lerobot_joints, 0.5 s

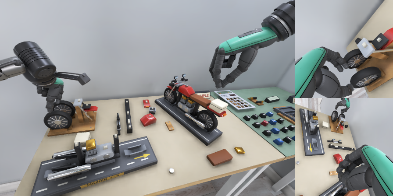R joints 121 80 -71 105 118 -88 -22, 467 -301 287, 0 0 -100, 57 82 0, 0, tips 16 45 122, 24 54 125, 5 48 124, -10 42 60, -21 40 55. L joints 106 39 -82 91 50 -88 44, 661 194 130, -1 33 -94, -100 -1 1, 36, tips 15 -21 124, 23 -72 126, 6 -73 126, -10 -41 66, -21 -39 60. Torso joints 131. Base. Camera 218 -24 423, 81 -24 -54, -24 -97 7
{"right_j1.pos": 121.1, "right_j2.pos": 79.6, "right_j3.pos": -70.6, "right_j4.pos": 104.5, "right_j5.pos": 117.9, "right_j6.pos": -88.0, "right_j7.pos": -21.7, "right_grip.pos": 0, "right_thumb_x.pos": 16.5, "right_thumb_y.pos": 44.6, "right_thumb_z.pos": 122.0, "right_index_x.pos": 24.5, "right_index_y.pos": 53.9, "right_index_z.pos": 125.1, "right_middle_x.pos": 5.1, "right_middle_y.pos": 47.7, "right_middle_z.pos": 123.7, "right_ring_x.pos": -9.9, "right_ring_y.pos": 41.9, "right_ring_z.pos": 60.1, "right_little_x.pos": -21.0, "right_little_y.pos": 40.2, "right_little_z.pos": 54.6, "left_j1.pos": 105.7, "left_j2.pos": 38.8, "left_j3.pos": -81.7, "left_j4.pos": 91.1, "left_j5.pos": 50.2, "left_j6.pos": -87.6, "left_j7.pos": 44.1, "left_grip.pos": 38, "left_thumb_x.pos": 14.8, "left_thumb_y.pos": -21.4, "left_thumb_z.pos": 124.2, "left_index_x.pos": 23.3, "left_index_y.pos": -72.2, "left_index_z.pos": 125.9, "left_middle_x.pos": 5.9, "left_middle_y.pos": -72.8, "left_middle_z.pos": 125.6, "left_ring_x.pos": -9.8, "left_ring_y.pos": -40.6, "left_ring_z.pos": 66.3, "left_little_x.pos": -21.2, "left_little_y.pos": -39.1, "left_little_z.pos": 59.9, "t1.pos": 130.8, "forward.pos": 0.0, "left.pos": 0.0, "turn_left.pos": 0.0}

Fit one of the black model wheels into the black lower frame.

{"right_j1.pos": 121.1, "right_j2.pos": 79.5, "right_j3.pos": -70.6, "right_j4.pos": 104.5, "right_j5.pos": 117.8, "right_j6.pos": -87.9, "right_j7.pos": -21.6, "right_grip.pos": 0, "right_thumb_x.pos": 15.3, "right_thumb_y.pos": 43.7, "right_thumb_z.pos": 122.5, "right_index_x.pos": 23.8, "right_index_y.pos": 52.2, "right_index_z.pos": 125.2, "right_middle_x.pos": 4.1, "right_middle_y.pos": 50.7, "right_middle_z.pos": 125.7, "right_ring_x.pos": -10.0, "right_ring_y.pos": 41.8, "right_ring_z.pos": 59.7, "right_little_x.pos": -20.9, "right_little_y.pos": 40.3, "right_little_z.pos": 54.4, "left_j1.pos": 104.0, "left_j2.pos": 39.3, "left_j3.pos": -82.2, "left_j4.pos": 92.2, "left_j5.pos": 48.8, "left_j6.pos": -86.7, "left_j7.pos": 45.5, "left_grip.pos": 37, "left_thumb_x.pos": 15.0, "left_thumb_y.pos": -21.6, "left_thumb_z.pos": 124.5, "left_index_x.pos": 23.2, "left_index_y.pos": -72.1, "left_index_z.pos": 125.9, "left_middle_x.pos": 5.9, "left_middle_y.pos": -72.8, "left_middle_z.pos": 125.6, "left_ring_x.pos": -9.8, "left_ring_y.pos": -40.6, "left_ring_z.pos": 66.4, "left_little_x.pos": -21.4, "left_little_y.pos": -38.7, "left_little_z.pos": 59.5, "t1.pos": 130.7, "forward.pos": 0.2, "left.pos": 0.1, "turn_left.pos": 0.0}
